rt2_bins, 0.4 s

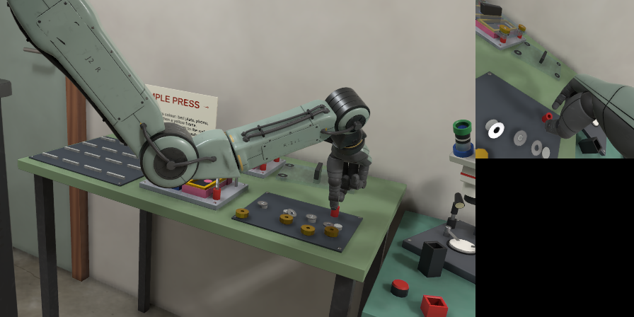R 500 -494 44, 2 0 -100, 98 -20 2, 16, tips 19 32 149, 20 80 150, 8 53 89, -13 48 79. Camera -491 -542 431, 91 27 -31, 31 -95 8

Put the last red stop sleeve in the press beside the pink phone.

0 128 128 117 128 128 128 220 128 128 128 128 128 128 128 128 128 128 128 128
